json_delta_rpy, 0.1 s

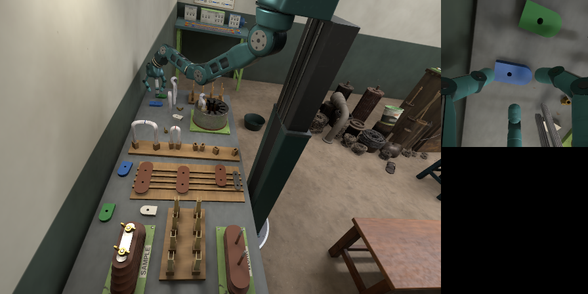R 539 -365 84, 0 0 -100, -98 19 0, 59, tips 0 -38 153, 33 19 152, -32 19 152. Base. Camera 284 804 699, -12 -76 -64, -99 2 16

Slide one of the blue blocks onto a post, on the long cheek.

{"arm": {"position": {"x": 1.7, "y": -1.8, "z": -4.2}, "rotation": {"roll": 0.1, "pitch": -0.1, "yaw": -3.1}}}
